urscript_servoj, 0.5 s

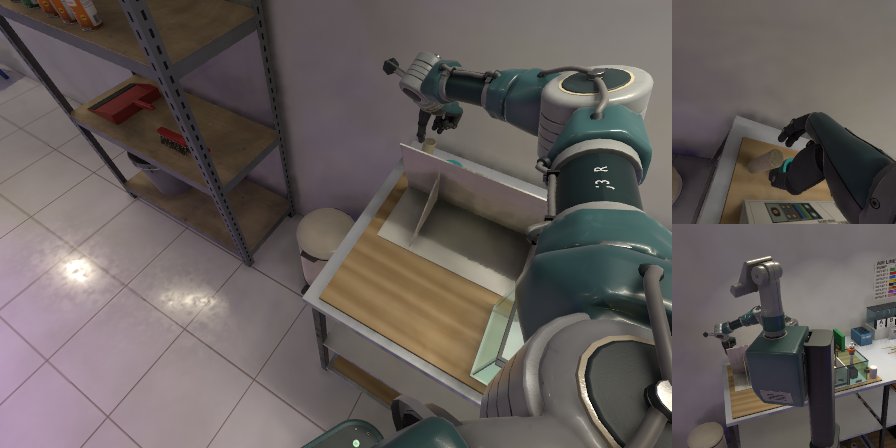R joints 83 57 -107 58 58 -66 94, 600 -565 152, 1 -1 -100, 21 -98 1, 45, tips 15 17 124, 24 77 126, 6 77 125, -10 40 66, -22 39 60. Torso joints 771. Base. Head -28 54. Camera 118 -40 702, 51 -27 -82, -47 -88 0
servoj([1.4527, 0.9950, -1.8646, 1.0128, 1.0175, -1.1477, 1.6403])
rq_move(136)
set_thumb([0.015, 0.017, 0.124])
set_index([0.024, 0.077, 0.126])
set_middle([0.006, 0.077, 0.125])
set_ring([-0.010, 0.040, 0.066])
set_little([-0.022, 0.039, 0.060])
set_torso([0.771])
set_base([0.000, 0.000, 0.0000])
set_head([-0.4902, 0.9494])

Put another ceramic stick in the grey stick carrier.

servoj([1.4106, 0.9836, -1.8587, 0.9719, 1.0264, -1.1061, 1.6235])
set_index([0.024, 0.076, 0.126])
set_middle([0.006, 0.076, 0.125])
set_ring([-0.010, 0.041, 0.066])
set_little([-0.021, 0.039, 0.060])
set_base([0.000, 0.000, -0.0004])
